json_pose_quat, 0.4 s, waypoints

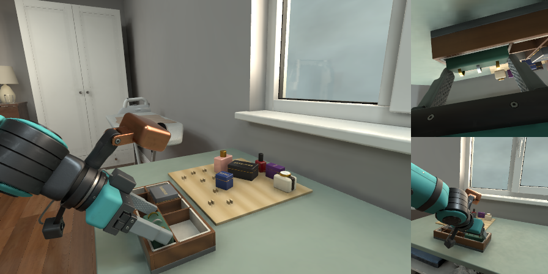R 685 -82 61, 73 16 -67, -22 98 0, 83. Camera 685 -452 297, 24 94 -23, 97 -26 -3
{"arm": {"position": [0.685, -0.082, 0.061], "rotation": [0.406, -0.100, 0.907, 0.046], "gripper": 0.083}}

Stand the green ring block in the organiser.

{"arm": {"position": [0.684, -0.081, 0.056], "gripper": 0.073}}
